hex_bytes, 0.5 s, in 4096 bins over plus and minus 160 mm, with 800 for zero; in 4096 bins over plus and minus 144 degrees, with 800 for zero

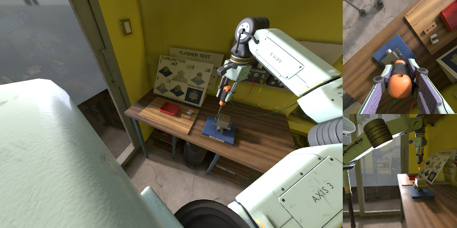R 250 305 445, -1 100 0, -40 -1 92, 31. Base. Camera 1353, 0 69 72, 100 0 0

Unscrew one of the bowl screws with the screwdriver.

7F37DB7B880A8025F3D1B800800800
